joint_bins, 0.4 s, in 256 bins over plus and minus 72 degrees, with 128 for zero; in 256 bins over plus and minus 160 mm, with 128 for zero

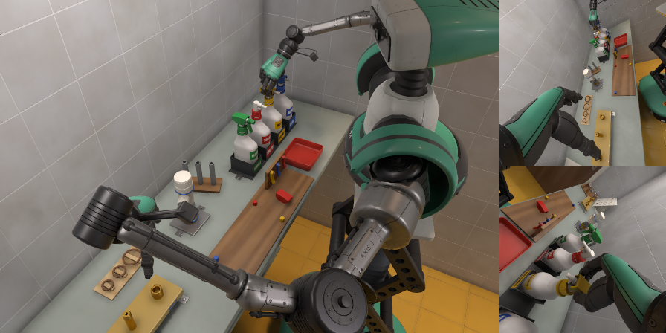R joints 22 100 -41 93 142 -52 -106, 405 -475 1054, 31 -8 -95, 28 96 1, 22, tips 14 27 124, 23 64 126, 5 64 125, -10 43 56, -22 42 51. L joints 71 71 -40 77 111 -102 -57, 438 422 1259, 0 1 -100, -35 94 0, 96, tips 15 12 123, 21 -106 124, 4 -106 125, -13 -107 122, -28 -104 102. Torso joints 391. Base. Camera 156 784 1823, 19 -72 -67, -97 -24 -2

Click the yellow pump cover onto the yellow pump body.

128 128 128 128 128 128 128 65 125 102 137 130 144 133 128 141 133 128 128 128 128 128 128 128 128 128 128 128 128 128 255 128 128 128 128 128 128 128 128 128 128 128 128 128 128 128 128 128 128 128
